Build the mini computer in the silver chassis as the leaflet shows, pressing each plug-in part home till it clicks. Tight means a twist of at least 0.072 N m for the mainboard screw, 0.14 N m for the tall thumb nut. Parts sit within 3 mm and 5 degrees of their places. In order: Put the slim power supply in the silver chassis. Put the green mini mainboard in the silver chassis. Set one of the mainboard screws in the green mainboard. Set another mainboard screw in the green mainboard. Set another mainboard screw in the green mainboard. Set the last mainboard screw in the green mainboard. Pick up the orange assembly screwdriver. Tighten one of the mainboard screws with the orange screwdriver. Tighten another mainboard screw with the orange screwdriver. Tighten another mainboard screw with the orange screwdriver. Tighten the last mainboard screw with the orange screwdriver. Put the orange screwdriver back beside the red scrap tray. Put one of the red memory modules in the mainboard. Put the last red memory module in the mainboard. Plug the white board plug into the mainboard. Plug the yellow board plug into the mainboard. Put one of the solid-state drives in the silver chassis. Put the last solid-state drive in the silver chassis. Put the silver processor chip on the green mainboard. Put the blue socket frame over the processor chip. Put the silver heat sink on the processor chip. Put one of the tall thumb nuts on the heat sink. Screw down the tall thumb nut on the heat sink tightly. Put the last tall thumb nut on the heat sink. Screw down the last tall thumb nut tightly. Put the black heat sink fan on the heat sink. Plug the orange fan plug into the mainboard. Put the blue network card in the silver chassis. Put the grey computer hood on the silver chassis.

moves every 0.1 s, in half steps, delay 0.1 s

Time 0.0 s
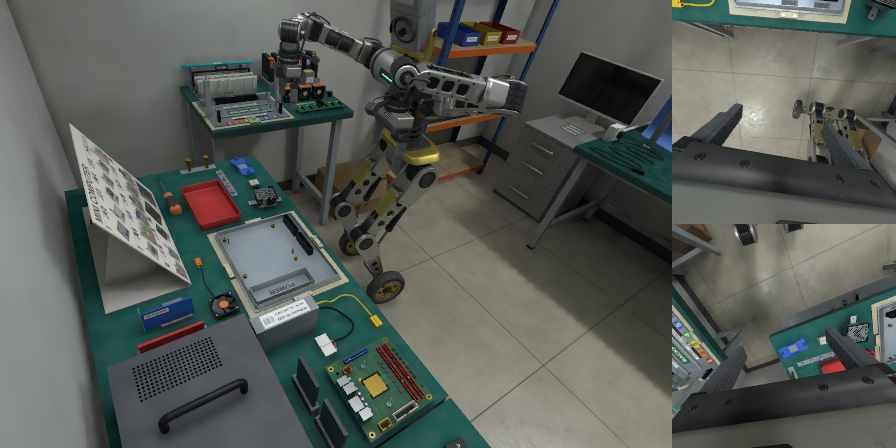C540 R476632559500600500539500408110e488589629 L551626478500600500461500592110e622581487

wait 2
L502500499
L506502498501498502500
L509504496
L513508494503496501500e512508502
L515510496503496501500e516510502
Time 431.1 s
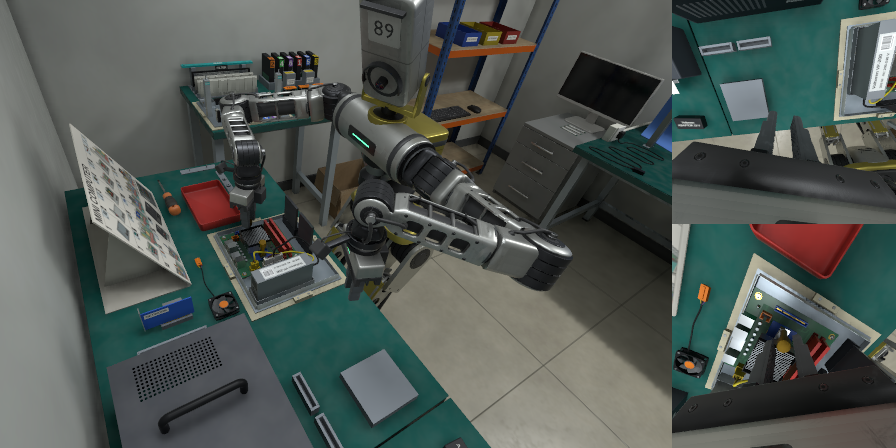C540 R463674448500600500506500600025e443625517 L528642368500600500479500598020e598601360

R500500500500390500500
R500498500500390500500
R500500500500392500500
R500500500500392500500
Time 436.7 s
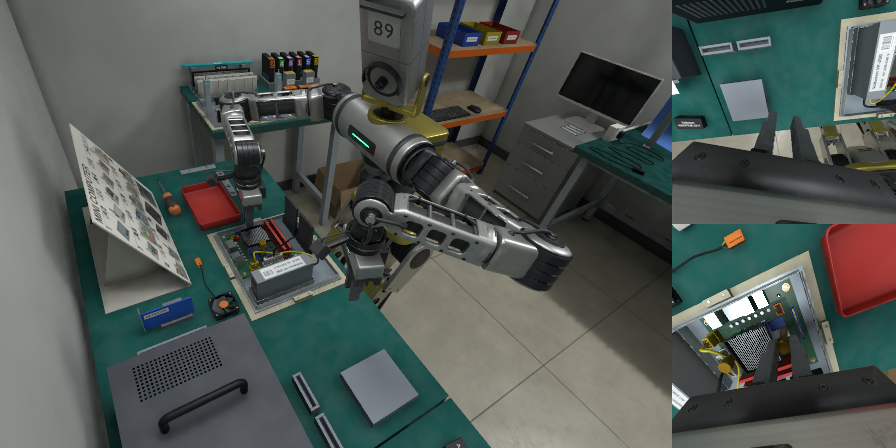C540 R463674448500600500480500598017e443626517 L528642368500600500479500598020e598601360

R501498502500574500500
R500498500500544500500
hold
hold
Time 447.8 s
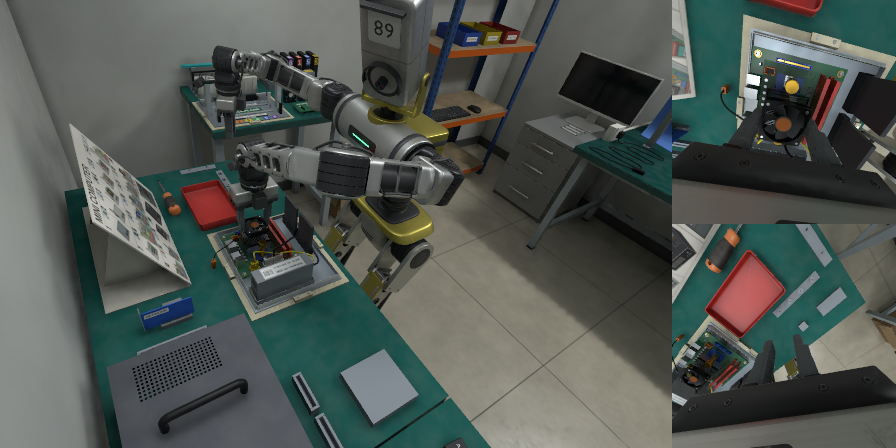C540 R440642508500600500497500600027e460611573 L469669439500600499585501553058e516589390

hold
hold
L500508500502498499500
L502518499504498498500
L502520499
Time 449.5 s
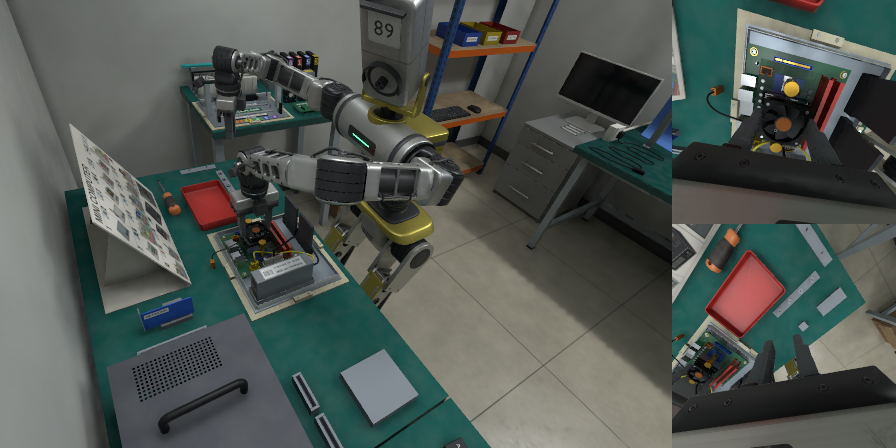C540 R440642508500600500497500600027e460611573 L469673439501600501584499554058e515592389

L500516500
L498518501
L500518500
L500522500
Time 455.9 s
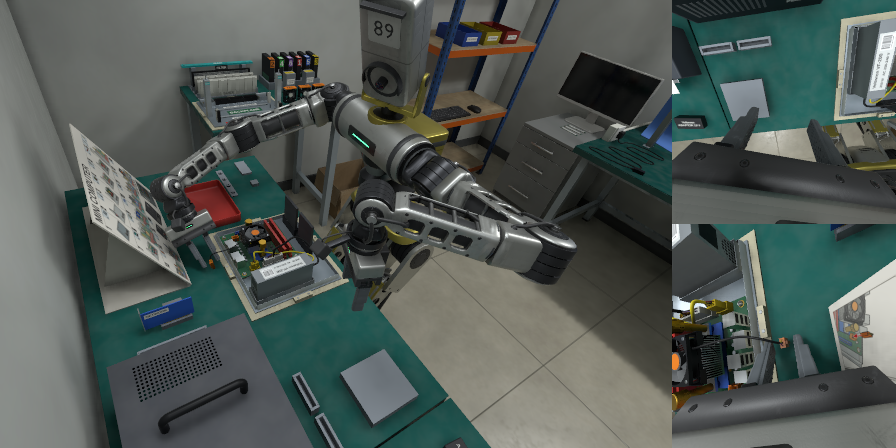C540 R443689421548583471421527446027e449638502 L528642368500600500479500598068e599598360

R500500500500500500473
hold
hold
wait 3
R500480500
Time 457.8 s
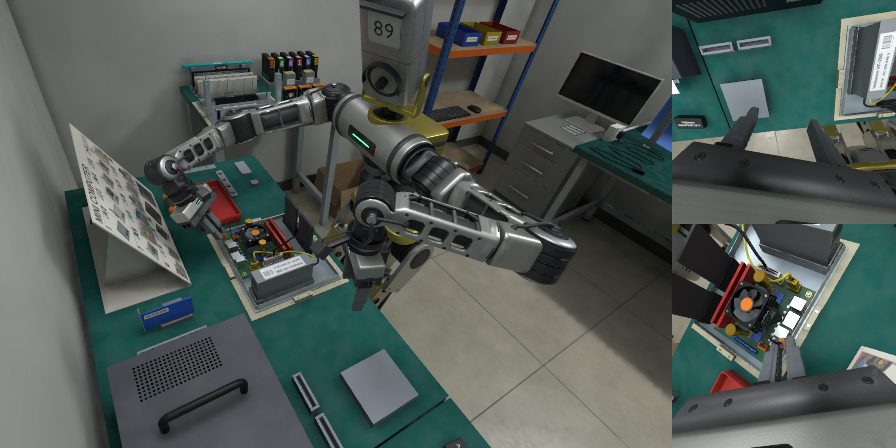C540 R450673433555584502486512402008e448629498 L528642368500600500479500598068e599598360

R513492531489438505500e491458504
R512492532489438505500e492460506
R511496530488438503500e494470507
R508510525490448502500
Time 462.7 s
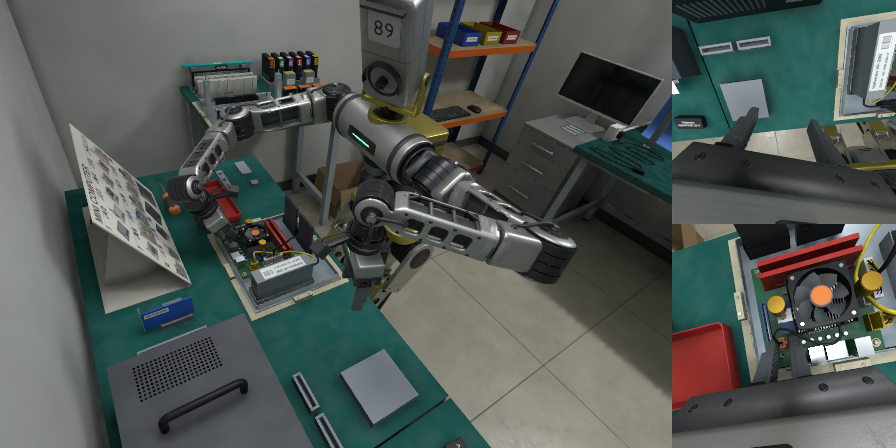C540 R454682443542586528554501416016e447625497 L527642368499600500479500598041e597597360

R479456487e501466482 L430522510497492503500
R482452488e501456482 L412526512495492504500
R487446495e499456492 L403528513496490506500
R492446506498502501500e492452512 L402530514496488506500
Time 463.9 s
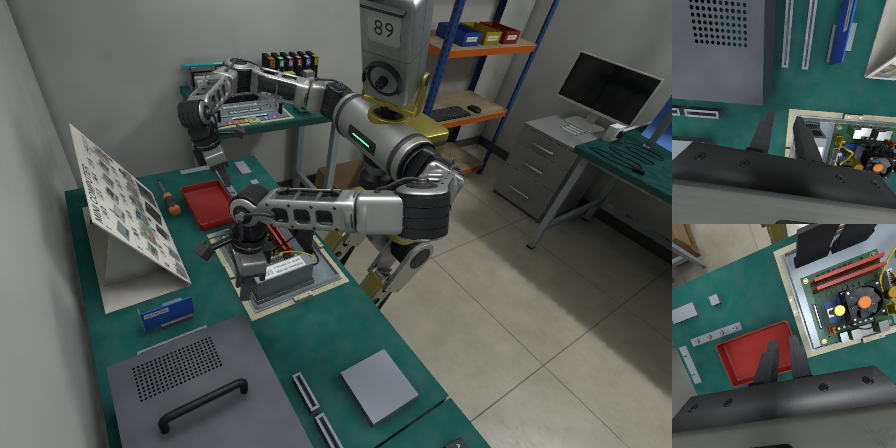C540 R445654473524596513542502409016e444604541 L468660376491599491458504590028e539589368

R484464600492510521500 L399530513494490507500e414526552
R484464600491510519500 L401530512496490506500
R487466595491510519500 L407526512496490506500
R487470586493510518500 L416524512496490506500
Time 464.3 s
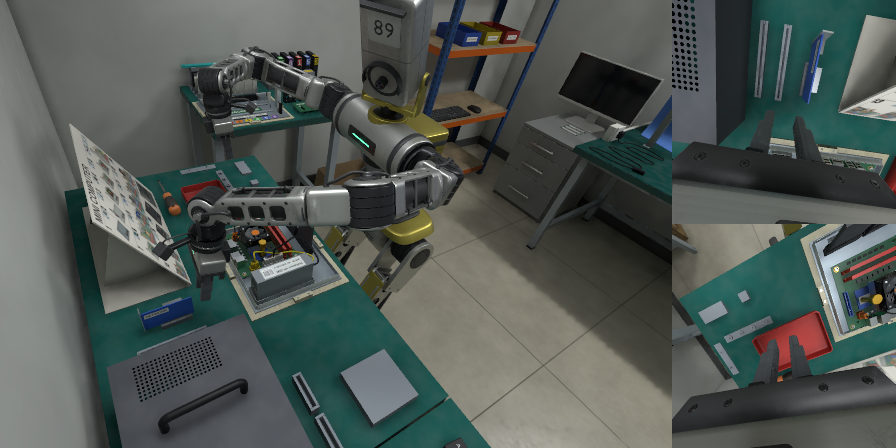C540 R442646495509600504534500406016e454604565 L447667379488598487451505587028e521597380

R491476565495508513500 L438518507496494506500
R494484542497504508500 L460512502497496503500
R497492519 L480504498
hold
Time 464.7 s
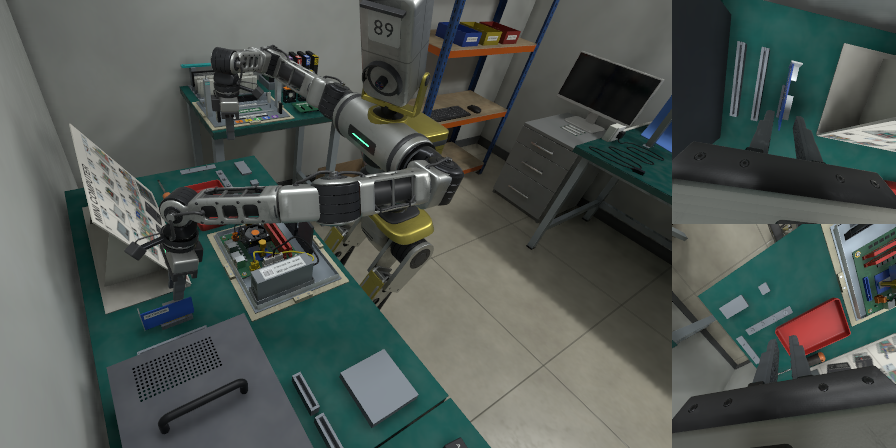C540 R440642508500600499530499405016e461606574 L435671381486598485447506585028e513603389

hold
R500500500
hold
hold
hold
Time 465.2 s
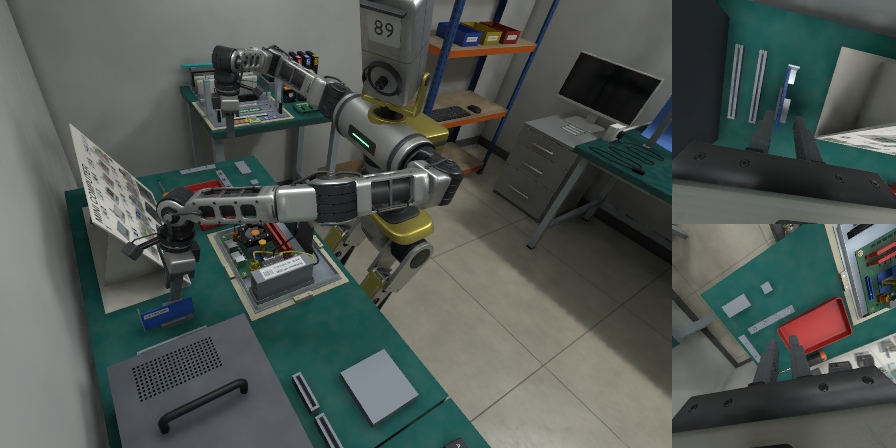C540 R440642508500600500530500405016e461606574 L434671381486598485447506585028e513603388

L501514497501498502500
L501530497
L501540497
L499542498
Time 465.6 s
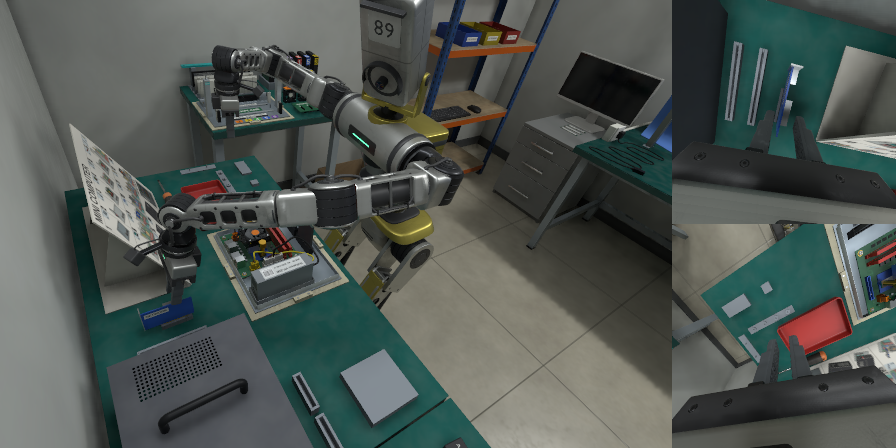C540 R440642508500600500530500405016e461606574 L435676380485598485446505584028e513606388

L500534500
L500524500
L500510500
hold
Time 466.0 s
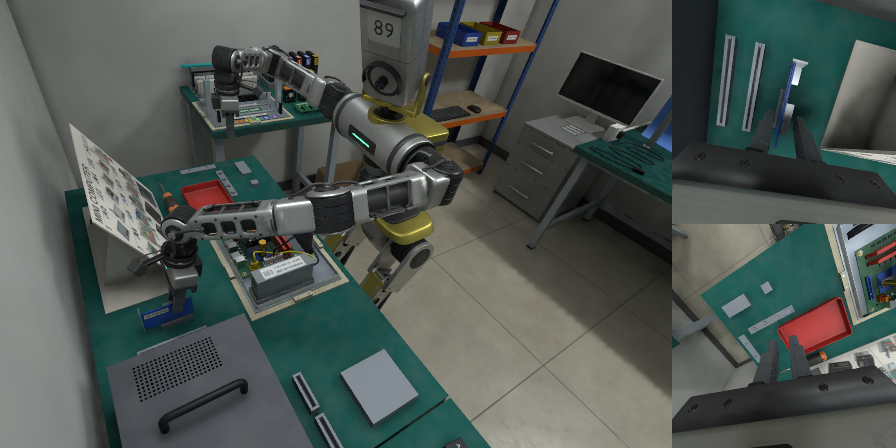C540 R440642508500600500530500405016e461606574 L435681380485598485446505584028e513609388

hold
L500500500500500500472
hold
hold
hold
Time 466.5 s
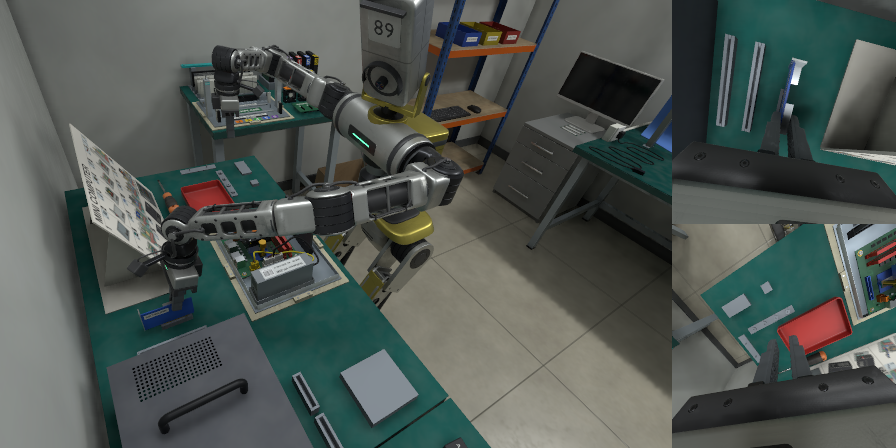C540 R440642508500600500530500405016e461606574 L435681380485598485446505584011e513609388

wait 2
L500478500501500502500e503480497
L501454502e508464494
L504428509e510452493
L508414518
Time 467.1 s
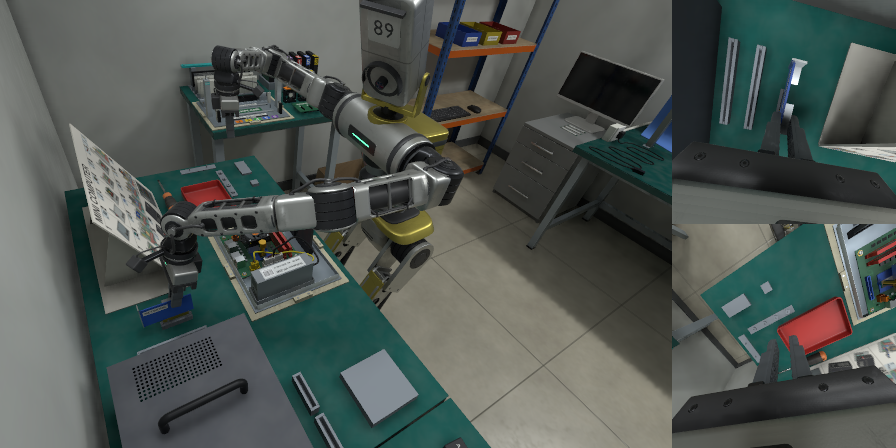C540 R440642508500600500530500405016e461606574 L435675380484598485446504584011e514603387

R500500500 L513416540
L522430560501500502500
L528454580
L530476590503500501500e510456509
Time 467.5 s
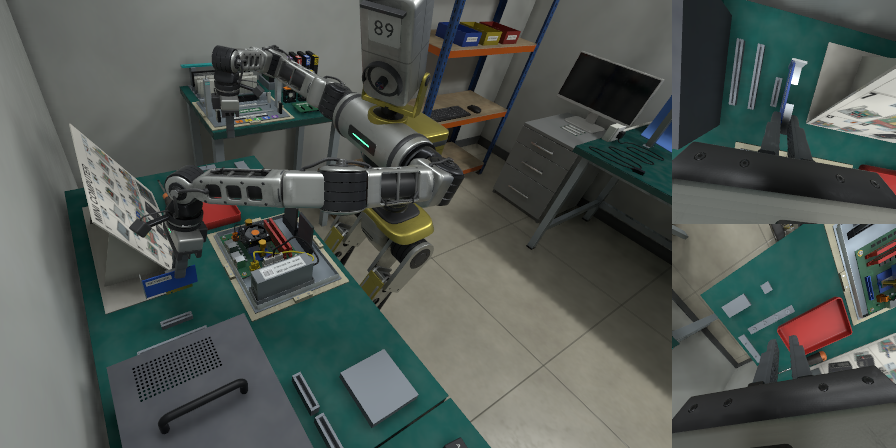C540 R440642508500600500530500405016e461606574 L438658391483597485446504584011e518591386

L532492595
L533498597
L533500597503500501500
L532500595
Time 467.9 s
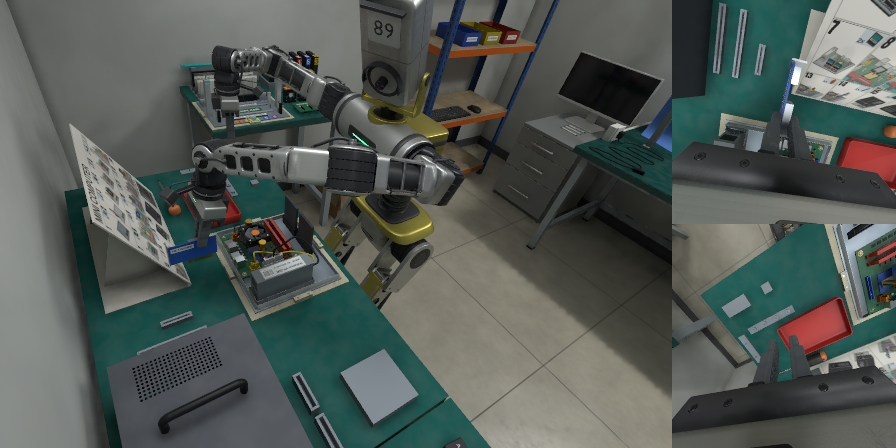C540 R440642508500600500530500405016e461606574 L445656412483597486446503584011e518584390

L532500595e492476532
L533500597503500501500e489476540
L533500597e489480540
L532500595e486486543
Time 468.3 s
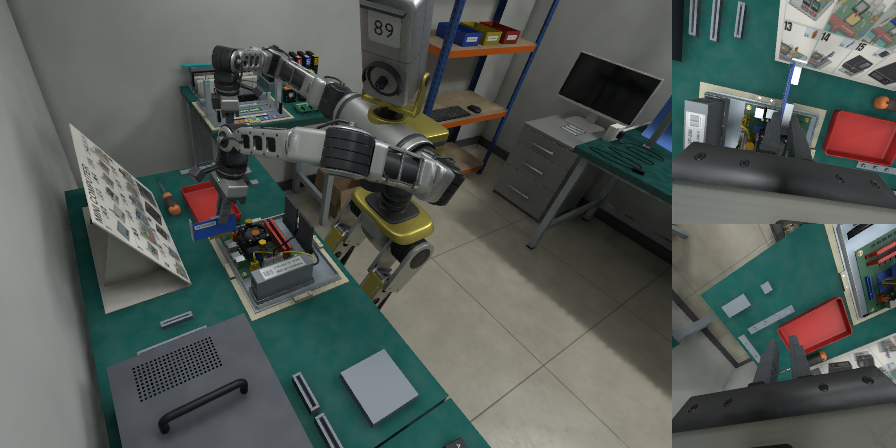C540 R440642508500600500530500405016e461606574 L452656432482598487446501584011e516580398

L532506595503502501500e483490547
L532518589e483496547
L523542564e480510539
L512562538e478524529
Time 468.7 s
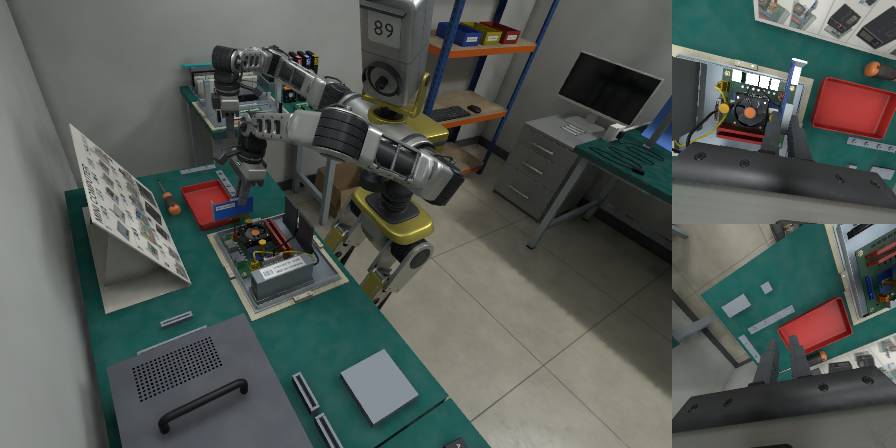C540 R440642508500600500530500405016e461606574 L459659452481598489446500584011e512579408

L505556517
L501538506
L500518500
hold
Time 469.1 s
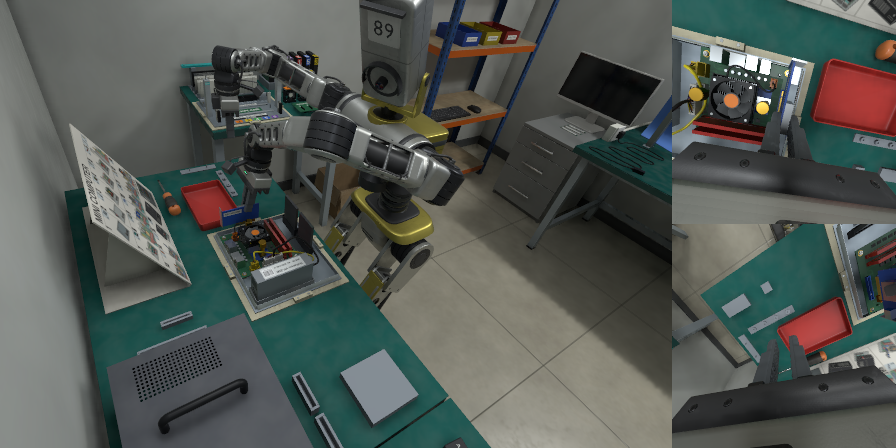C540 R440642508500600500530500405016e461606574 L460670455481598489446500584011e509583410

hold
hold
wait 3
L500508500499498498500
L500516500
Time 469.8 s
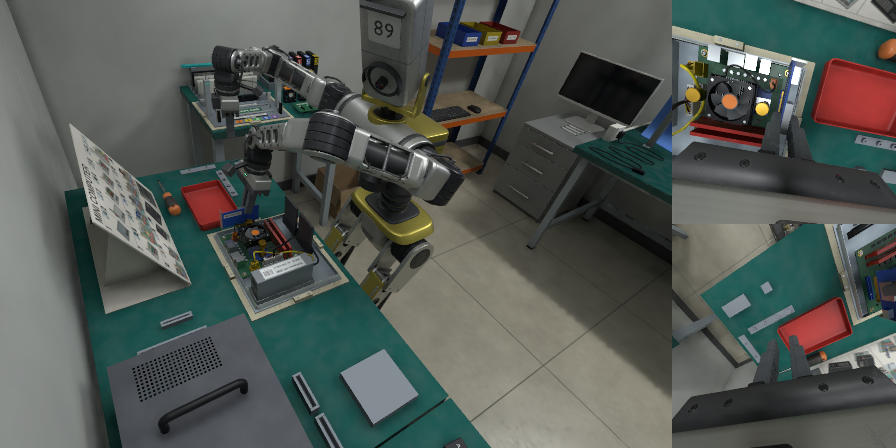C540 R440642508500600500530500405016e461606574 L460670455482598489446500584011e509584410

L500518500
L499514498
L500508500
hold
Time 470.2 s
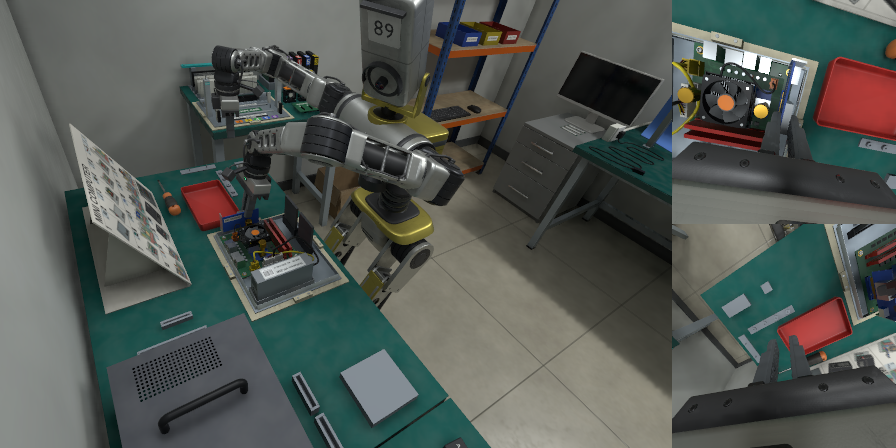C540 R440642508500600500530500405016e461606574 L460674455482598488446500584011e508586411

hold
hold
L500508500
L499516498
L499520498
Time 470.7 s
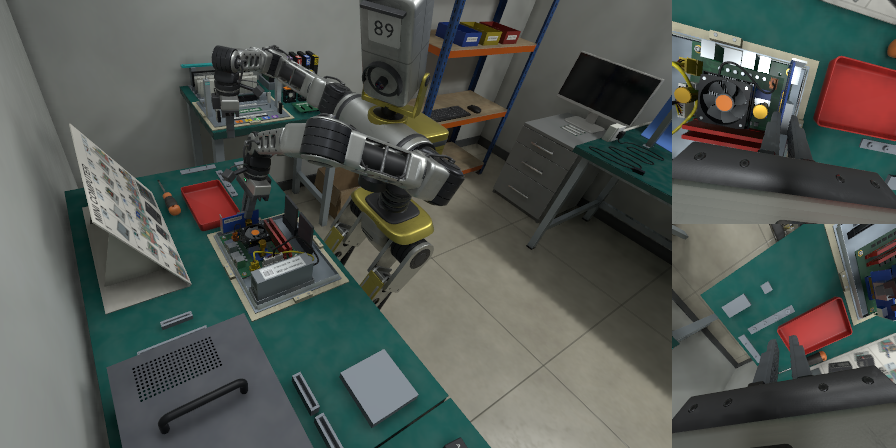C540 R440642508500600500530500405016e461606574 L460675455482598488446500584011e507586411

L498522501
L497528499501500497500e492530492
L497534499e492538486
L497538497
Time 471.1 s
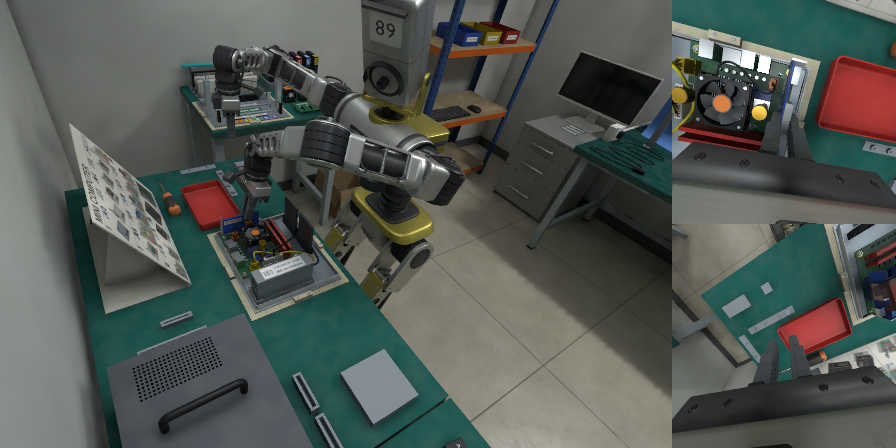C540 R440641508500600500530500405016e461606574 L460676455481597487446501584011e507589410

L497542497505500496500
L498540496508500492500
L499538498507500491500
L498538496501500497500
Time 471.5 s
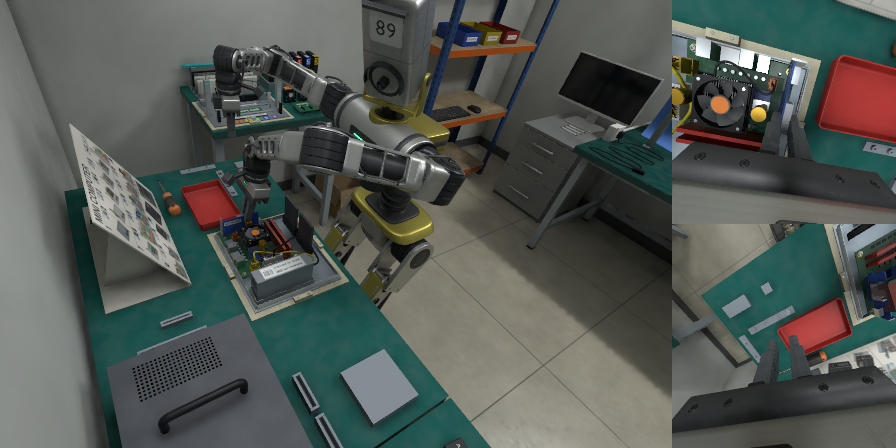C540 R440642508500600500530500405016e461606574 L460677455483598488446501584011e506591409

L496538495498500505500e494520501
L497538497500500504500e493528494
L498538496504500498500e493534490
Le494532492
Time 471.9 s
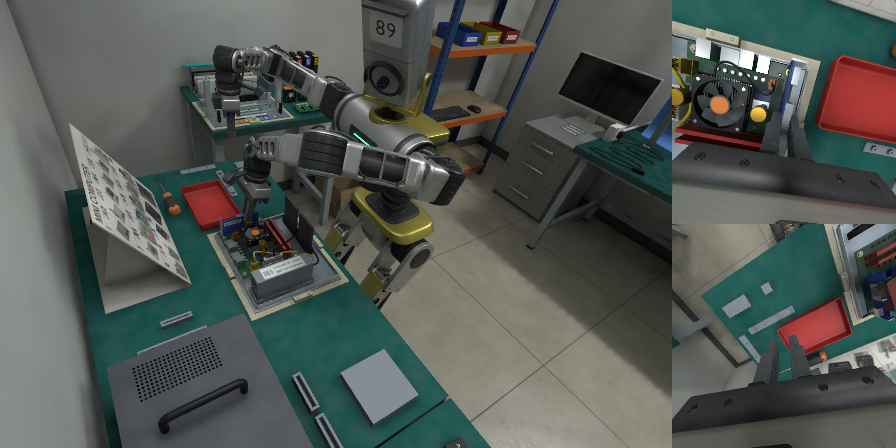C540 R440642508500600500530500405016e461606574 L460677455481597488446500584011e506592408

hold
hold
hold
L499526498503500497500
L499514498
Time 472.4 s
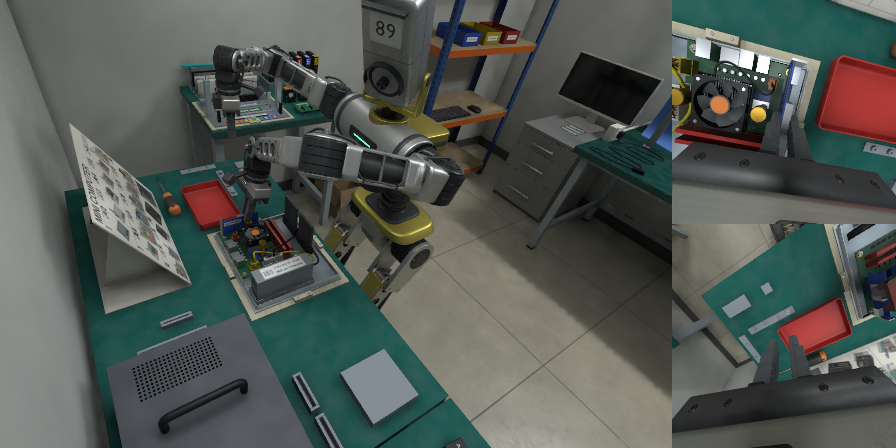C540 R440642508500600500530500405016e461607574 L460677455481597488446500584011e506593408

L500504500
L500498500
L500496500
hold
hold
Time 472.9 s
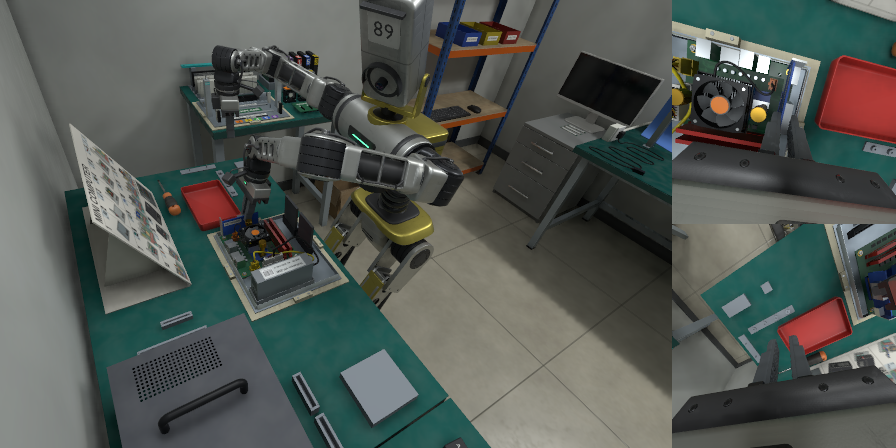C540 R440642508500600500530500405016e461607574 L460677455482598488446500584011e506593407

L500496500501500497510
L500496500501500497508
hold
hold
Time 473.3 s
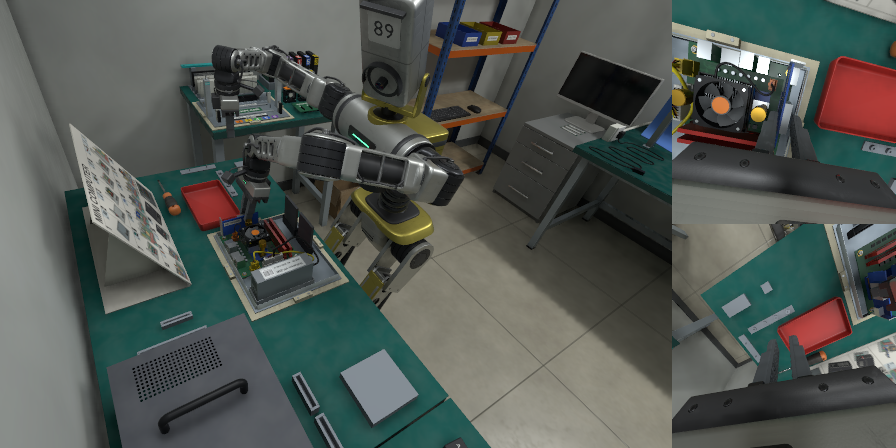C540 R440642508500600500530500405016e461606574 L460676455482598488446500584019e506592407

L502492499
L502470499
L502454499
L501448497500502500500
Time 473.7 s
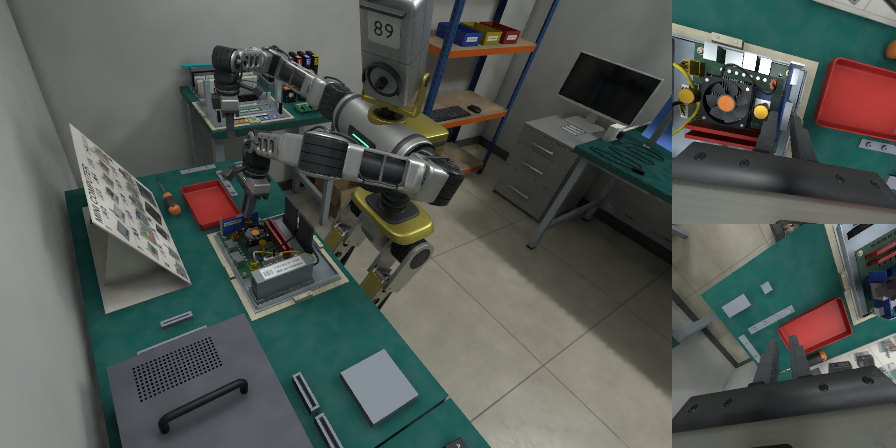C540 R440642508500600500530500405016e461606574 L460670455482598488446500584019e508590406

L502452488497508499521e513472490
L500458476496516500500e517470484
L502468454491528499500
L503482431485544500500
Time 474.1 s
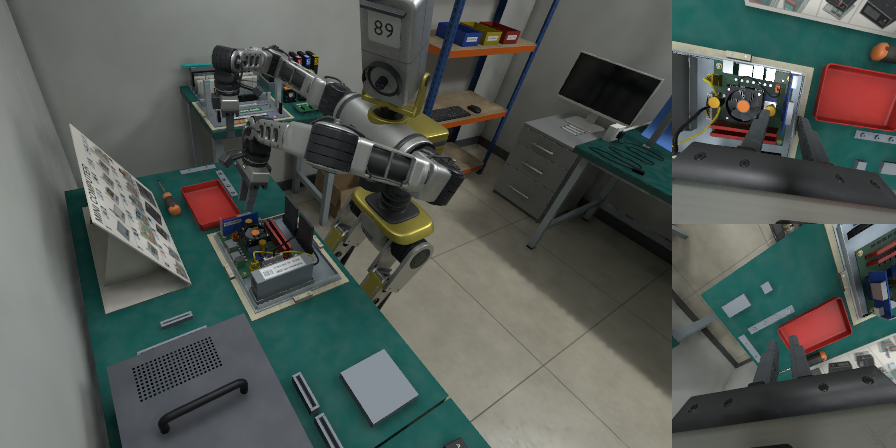C540 R440642508500600500530500405016e461606574 L460661450481597487457504590040e511584402

L505488411480556500500
L506490397478564499500
L507488390475568498500e553488431
L506488388473570498500e557486436
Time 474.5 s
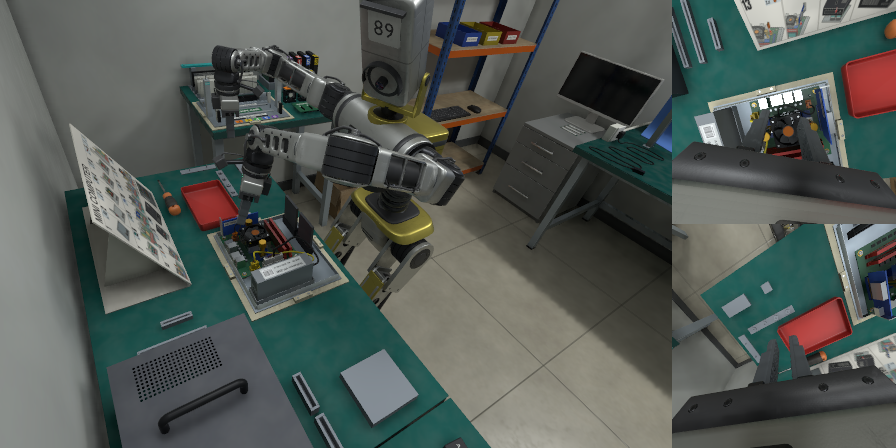C540 R440642508500600500530500405016e461606574 L462658428474595482501519598040e521582387

L505486389471570497500e561490439
L505486389470568496500e562496443
L507488390469566494500e564502446
L507488390466566493500e565500453
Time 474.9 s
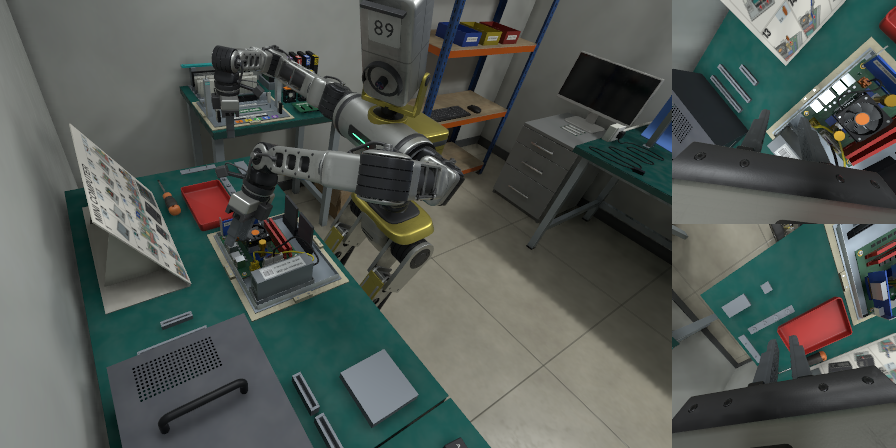C540 R440642508500600500530500405016e461606574 L463655404466591477549538579040e535581375

L506486388465566493500e565500459
L507486390464566492500e565504463
L507486390463566490500e562508467
L505486391461564491500e562518467
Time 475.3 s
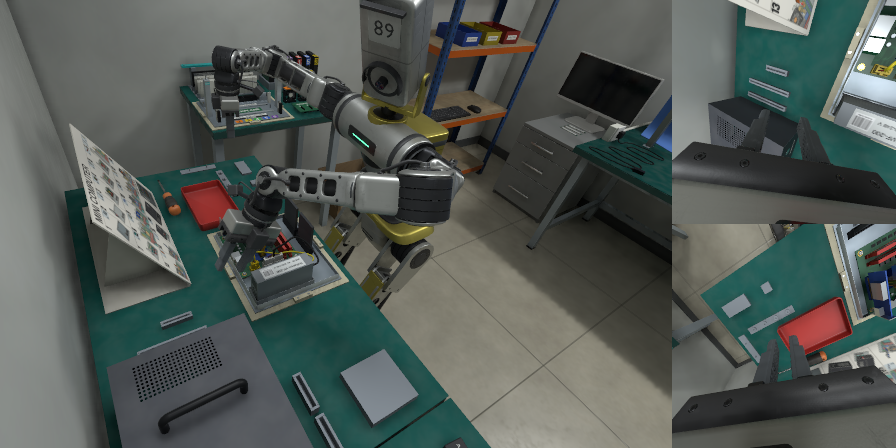C540 R440642508500600500530500405016e461606574 L465652380459587472580549534040e549582366

L505486391461562491500e560528468
L506488388458562490500e555530472
L506486388458562488500e552534475
L507486390455560487500e546532480
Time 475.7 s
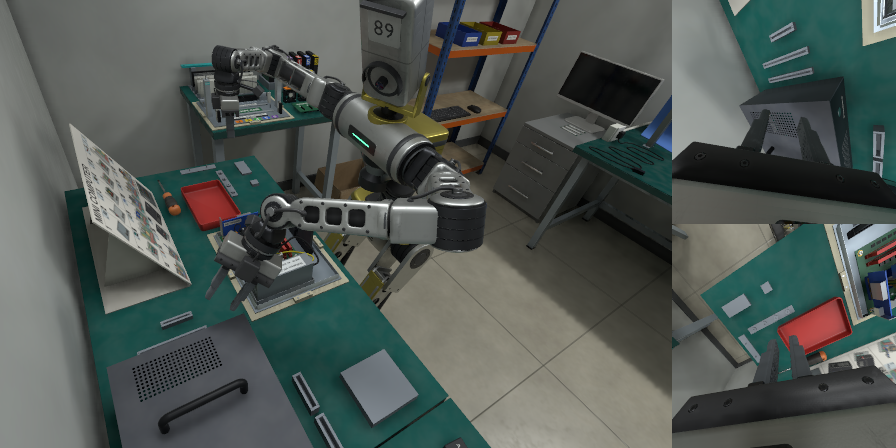C540 R440642508500600500530500405016e461606574 L466649356451581468587544480040e562588360

L507486390455558487500e538520488
L505484391452558486500e532524488
L507484395452554486500e526530489
L507488399455552487500e519518494
